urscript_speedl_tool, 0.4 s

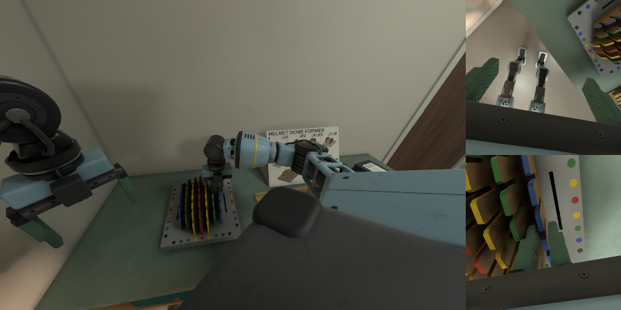R -62 495 466, 0 100 0, 99 0 16, 14. L -260 265 181, 0 100 0, 66 0 75, 110. Base. Head -49 34. Camera 623, 0 56 83, 100 0 0

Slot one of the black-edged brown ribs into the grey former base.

speedl(in_tool([-0.018, 0.048, -0.093, 0.00, 0.00, 0.00]), a=5) # right
rq_move(217) # right
speedl(in_tool([0.000, 0.000, 0.000, 0.00, 0.00, 0.00]), a=5) # left
rq_move(0) # left
set_base([0.000, 0.000, 0.000])
set_head([0.00, 0.00])
